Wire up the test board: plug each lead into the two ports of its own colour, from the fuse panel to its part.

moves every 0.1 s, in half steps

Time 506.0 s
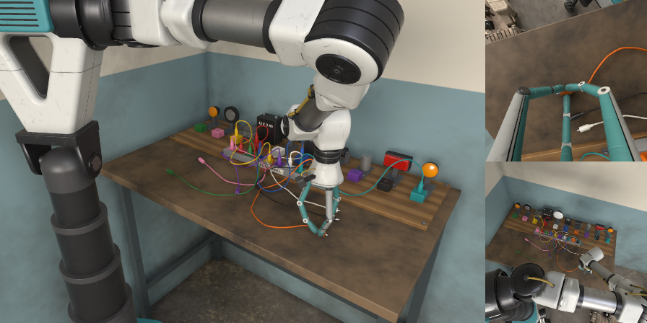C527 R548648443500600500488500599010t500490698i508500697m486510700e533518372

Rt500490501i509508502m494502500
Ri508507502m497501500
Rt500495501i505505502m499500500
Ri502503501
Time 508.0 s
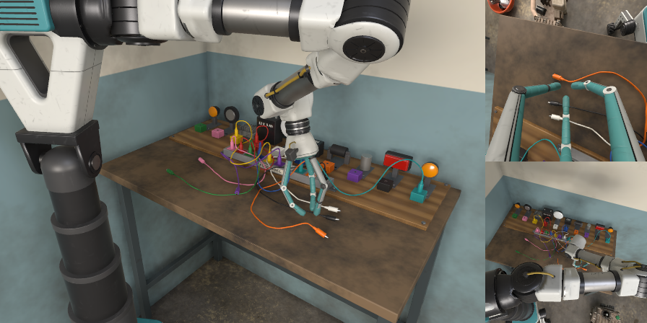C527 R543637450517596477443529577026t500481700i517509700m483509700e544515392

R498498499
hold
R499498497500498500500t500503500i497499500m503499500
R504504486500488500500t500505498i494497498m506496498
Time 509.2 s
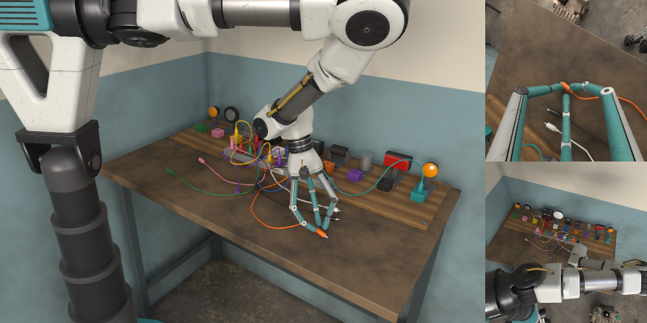C527 R548644442525595480424532557017t500485699i513508699m487508699e544511393

R502516494
R499514497e507496518
R498514499e508496521
R498512499
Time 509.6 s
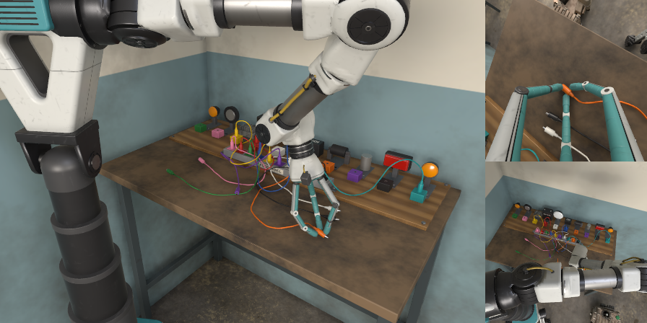C527 R548647441525595480424532556017t500485699i513508699m487508699e545511396

hold
hold
hold
R497504501
hold
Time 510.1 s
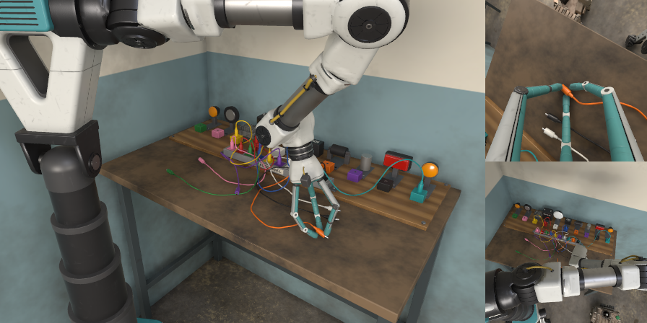C527 R548648441526595480424532556018t500484699i513508699m487507699e546511397

hold
Rt500501501
hold
Rm499501500
R498502499500500500500t500501500i498499500m502499500
R498504499497500497500i496498500m504497500
R496504500496500494500i496498500
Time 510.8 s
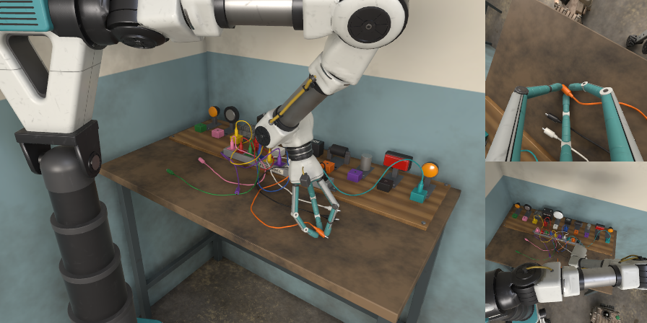C527 R549648441527594480424534556015t500484700i511506700m489506700e546511397

R496504500496500494500t500503499i498499499m502499499
Rt500509498i493496497m507496497
hold
R498500499t500508498
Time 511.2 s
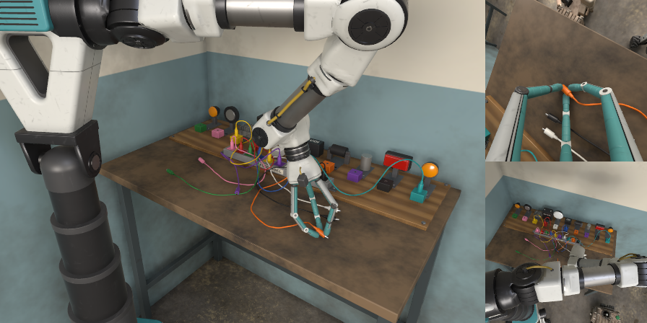C527 R549648441529593478425536556012t500485699i510506699m490506699e546512399

R496486500i492495497m508495497
R495468502t500509497i491494496m510494496
R492446503t500510497i490493496m511494496
R491432505i488493495m513493495
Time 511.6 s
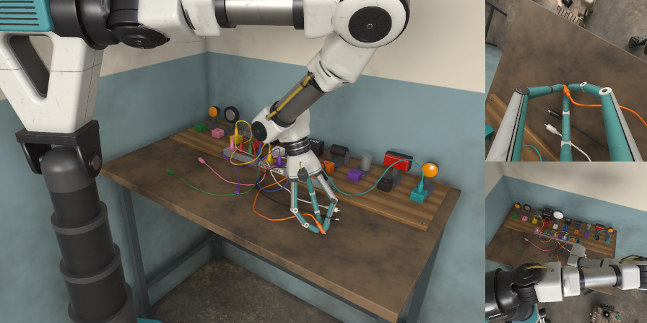C527 R548643442529593478425536556009t500488698i509505698m491505699e546510397

R492444503t500509497i487493495m513493494
Rt500510497i485492494m514492494
hold
R498494499
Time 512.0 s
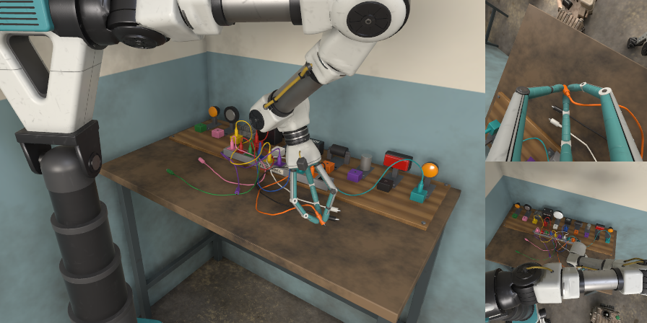C527 R548638442529593478425536556008t500488698i509505698m492505698e544508393

hold
hold
R495472507t500516494i479489490m521489490
R489444515t500517493i478488489m522488489e489490471
R482416536504502506500t500517493i477488489m523487489
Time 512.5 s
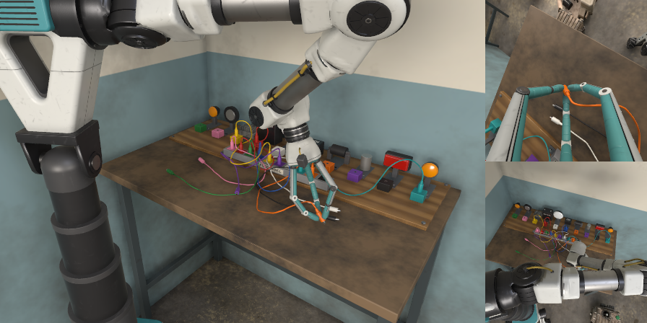C527 R547635443529593479425536556007t500489698i508505698m492505698e543507392

R474402556509504510500t500518493i476487488m524486488
R469400578512504514500t500518493i474486487m525485487
R466404594513504516500t500519492i473485486m527485486
R467414606513504516500t500520492i472484485m528484485e509520515
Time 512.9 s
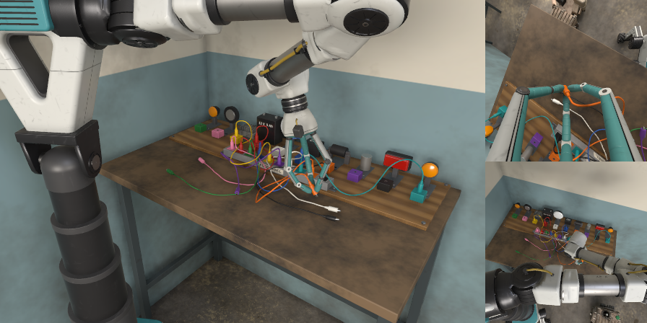C527 R543620454522596483424528559007t500490698i508505698m492505698e541505387

R472422616513506516500e518528529
R477430623513506516500
R487438627514506517500
R496446631514504517500
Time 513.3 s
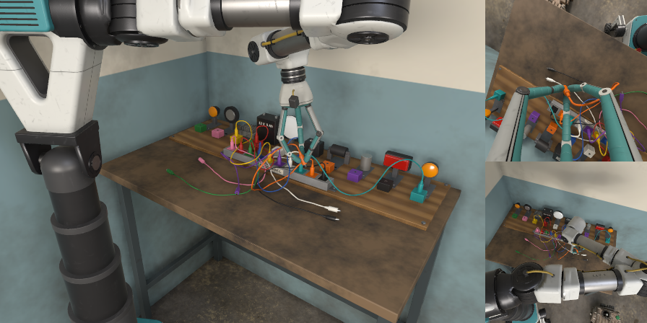C527 R539609472513599489424517563006t500490698i508505698m492505698e545510394

R508454634516506518500
R521464633516506518500
R535474631517506521500
R553486625519506521500
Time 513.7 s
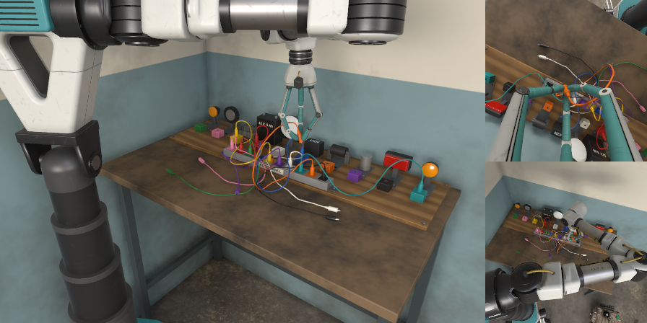C527 R541604494503600497425504566006t500490698i508505698m492505698e548513406

R569498619521506522500
R584512608521508522500
R596524596523508523500
R602538577524510526500
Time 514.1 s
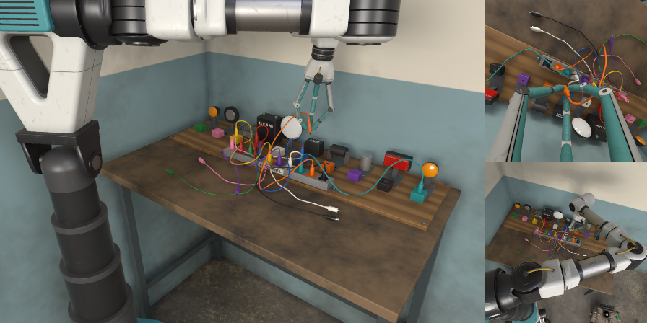C527 R552605513490599507428488568006t500490698i508505698m492505698e550515417

R603550560526510526500
R588560538523508523500i471484484m529483484
R570566524519506517500
R543564512513504510500
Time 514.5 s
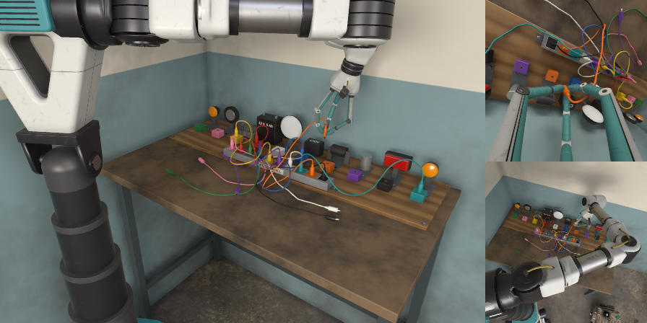C527 R566614522477595519434470569006t500490698i508505698m492505698e551518424

R524556506
R508538501
hold
hold
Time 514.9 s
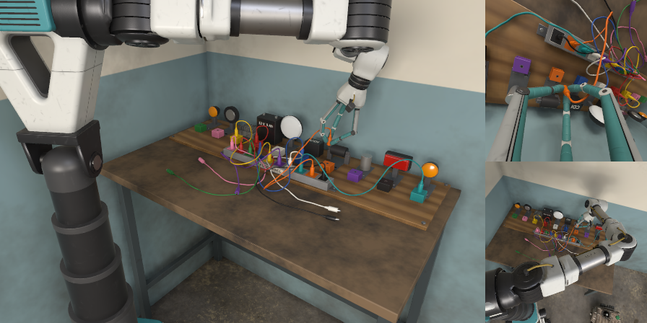C527 R569621523475594523436466569006t500490698i508505698m492505698e551519427

hold
hold
R497514492
R497532488499502497500
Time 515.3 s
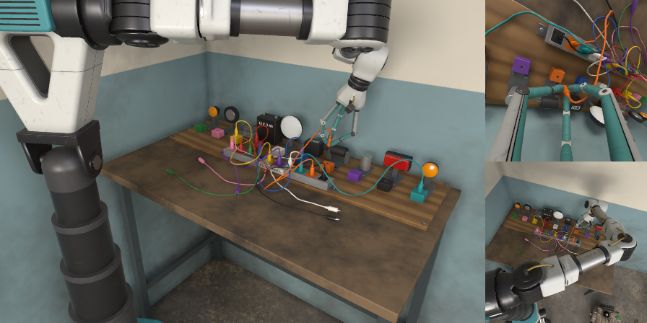C527 R569623523475594523436466569006t500490698i508505698m492505698e551520427

R498546484500502496500
R497550486
R498544490t500522491i472483485m528483485
R497538497e500508524
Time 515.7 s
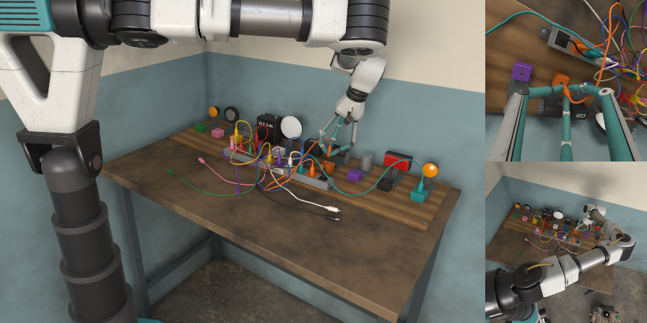C527 R569631521477595523436468569006t500490698i508505698m492505698e551521428

R496528500501500498500
R496516505
R496512505
R496508505
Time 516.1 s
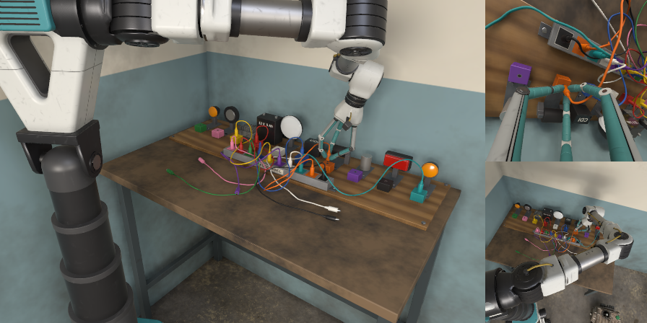C527 R569634522477595523435468569006t500490698i508505698m492505698e551521430

R495508502
R494506498
R498504495
R502502496
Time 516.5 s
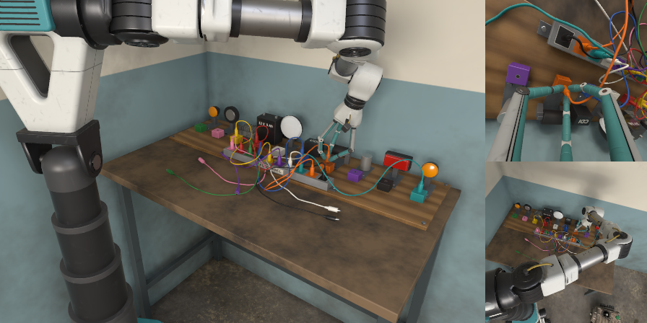C527 R569636522478595523435468569006t500490698i508505698m492505698e550522431

R500502500
R497502503
R494504499
R493504495
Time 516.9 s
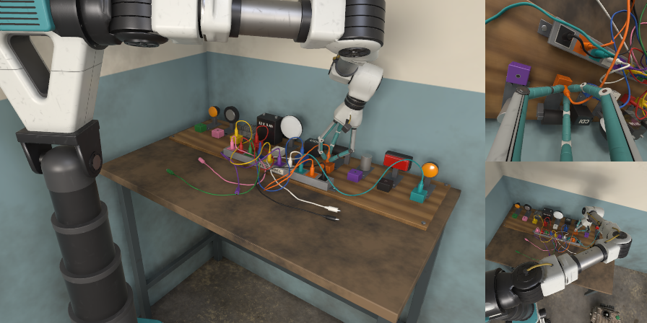C527 R569636522478595523435468569006t500490697i508505698m492505698e550522431

R496504494
R500506496
R499506497
R496508500
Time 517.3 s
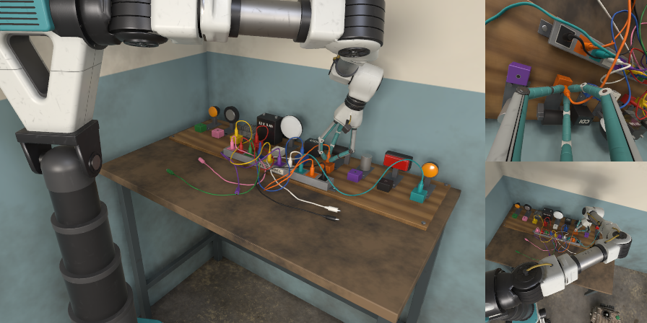C527 R569636522478595524435467569006t500490697i508506698m493506698e550522431

R494508498
hold
hold
hold
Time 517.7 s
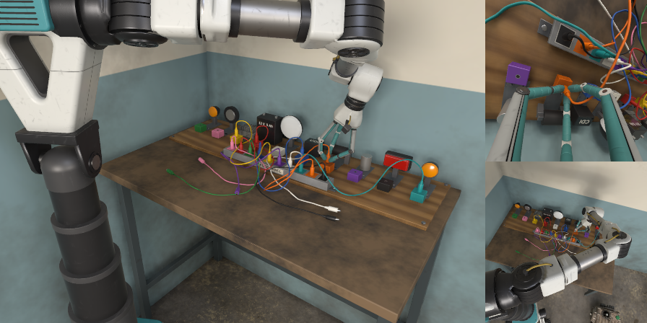C527 R569636522478595524435467569006t500490697i508506698m493506698e550522432

R495500496t500518493i477485488m523485488
R494496498t500516494i479487490m521486490
R494494498t500511496i485490493m515490493
Rt500501500i497497499m503497499
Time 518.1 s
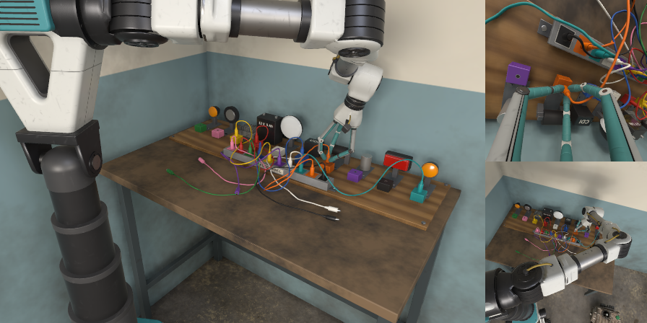C527 R569636522478595523435468569007t500490697i508505698m492506698e550522431

R494496498t500495502i505502501m495502501
Rt500495502i506503502m494502502
Rt500495501i506503501m494502501
Rt500498501i503501501m497501501
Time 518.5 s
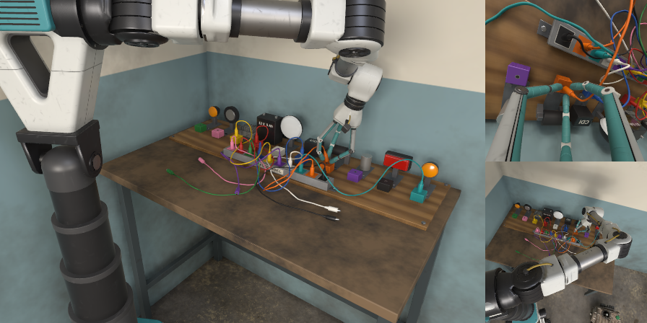C527 R569636522478595523435468569020t500483699i515508700m486508700e550522431

Ri501500500
Rt500501500i499500500
Rm501500500
hold
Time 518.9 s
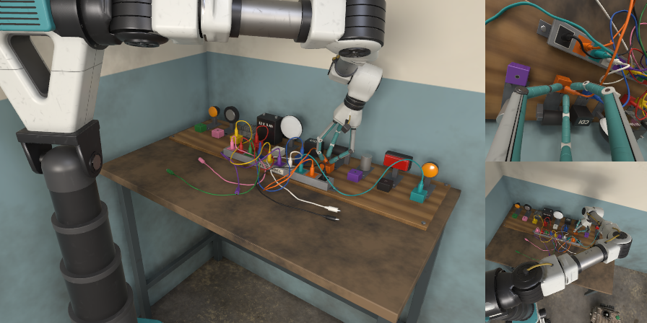C527 R569636522478595523435468569020t500484700i514508700m486508700e550522431

hold
hold
hold
hold
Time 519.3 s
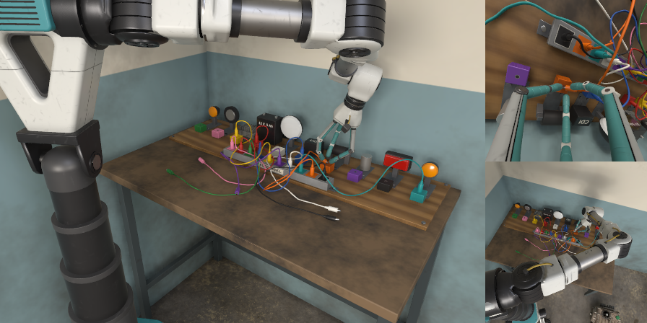C527 R569636522478595523435468569019t500484700i514508700m486508700e550522431

R496494498
R494484498t500498500i501501500m498501500
R493472501498502499500
R488462503493508495500
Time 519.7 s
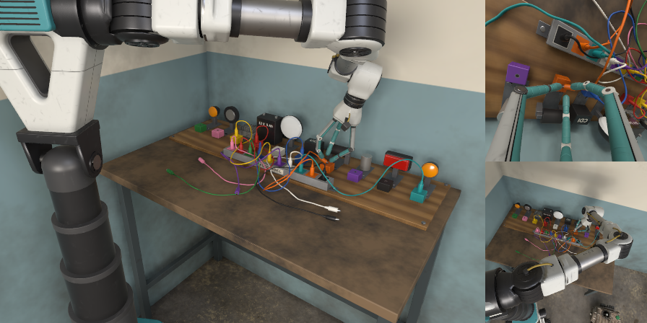C527 R569635522478595523435468569022t500483700i515509700m485509700e550522430

R484458506486516492500
R480462511480522487500
R479468513477526483500
R479474513475530483500
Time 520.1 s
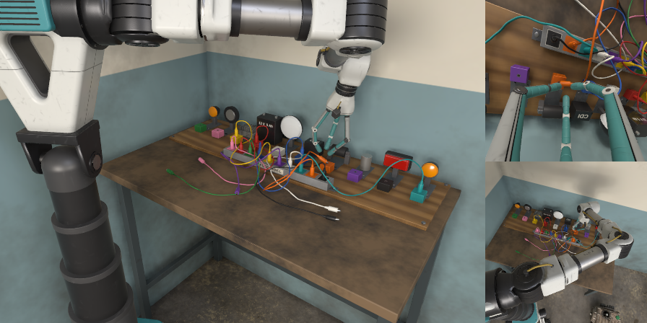C527 R567629524486598515442480579023t500482700i515509700m484509700e551521431

R482480512475530483500
R483486510475532483500
R485492509476530481500
R489496506482522486500
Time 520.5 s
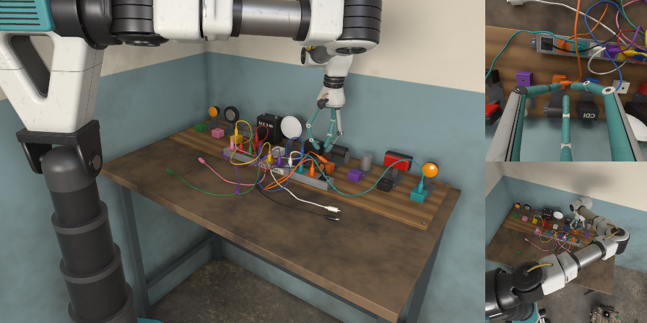C527 R565627524496600504454494589023t500482700i515509700m484509700e550522436

hold
hold
R499496497
hold
hold
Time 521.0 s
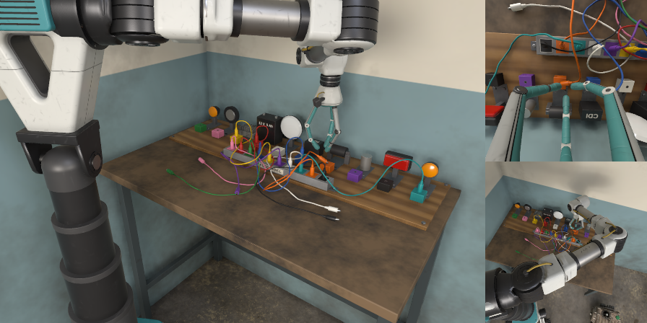C527 R565627525500600500459500591023t500482700i515509700m484509700e550522439

R494500498495486496500i500499500m501500500
R492502499491470490500
R489504500488458486500e496502524
R491506501488454486500e496502529
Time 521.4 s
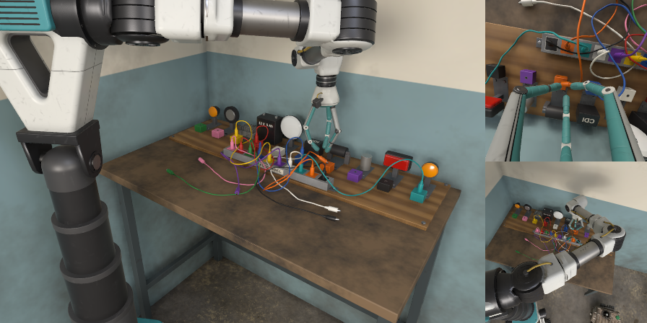C527 R565628525505600496446506584022t500482700i515508700m485509700e550523441

R492504499487452486500
R492506499487452486500
R492508499487452484500
R492508499487452484500
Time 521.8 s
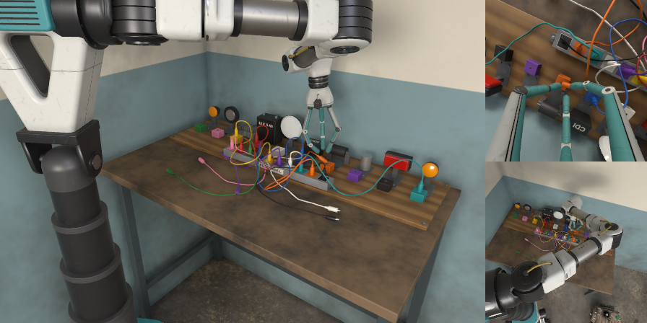C527 R565630524514599492427516566022t500482700i515508700m485509700e549523444

R493510497487452484500
R492510499487452486500
R492510499487452486500
R492512499487452486500
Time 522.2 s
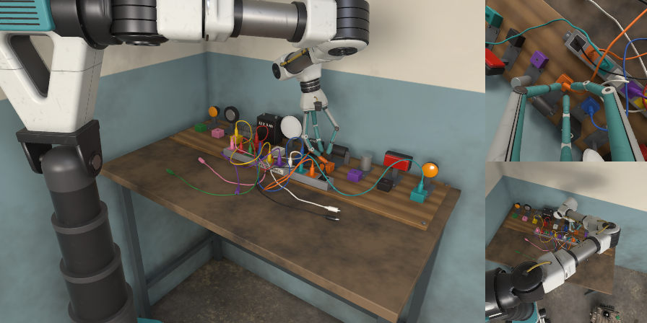C527 R565631524525596490414527544022t500482700i515508700m485509700e549524446

R493518497488458486500
R494524498492464488500
R497528497
R499530497
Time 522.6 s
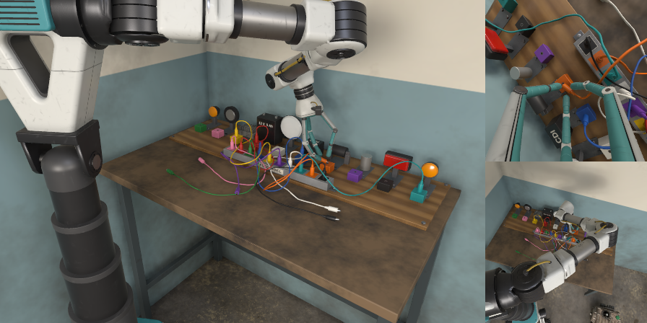C527 R565635524532594491409533526022t500482700i515508700m485509700e548526448

hold
R497512497500498500500
hold
hold
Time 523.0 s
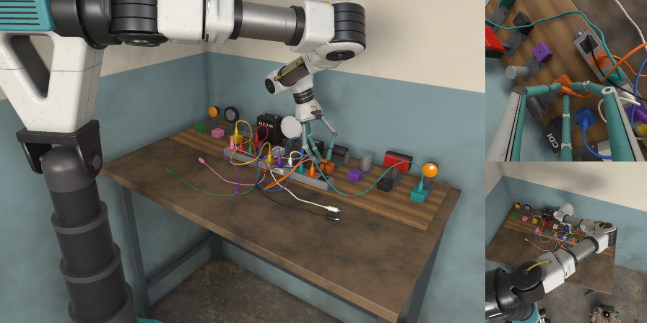C527 R565638524532594491409534525022t500482700i515508700m485509700e548527448

hold
hold
R498494499
R499486497i500501500m499500500
